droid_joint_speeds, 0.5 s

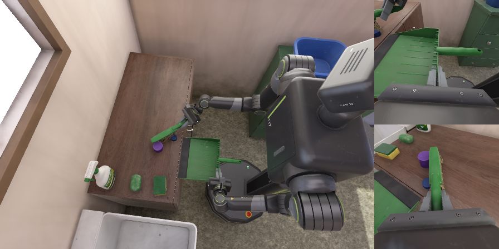R joints -2 10 87 47 -50 -54, 501 -208 910, 59 46 -66, 61 -79 0, 22. L joints -19 -8 89 -128 82 -112, 262 26 875, 3 -85 -53, -100 0 -5, 3. Torso joints 941. Camera 423 306 2028, 3 -43 -90, -99 -11 2

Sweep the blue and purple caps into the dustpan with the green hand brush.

[0.16, 0.04, -0.18, 0.33, -0.47, -0.66, 0.90, 0.00, 0.00, 0.00, 0.00, 0.00, 0.00, 1.00, 0.000]
